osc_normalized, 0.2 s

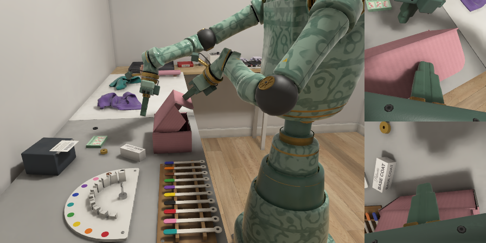R 594 -35 108, 22 31 -92, 1 -95 -32, 0. L 428 0 180, 62 -45 -65, -58 -82 1, 0. Base. Camera 479 971 468, -3 -93 -37, -100 4 -2

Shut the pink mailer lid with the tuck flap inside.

[-0.022, 0.118, -0.076, 0.062, 0.061, 0.048, 0.97, 0.000, 0.000, 0.000, 0.000, 0.000, 0.000, 0.94, 0.000, 0.000, 0.000]
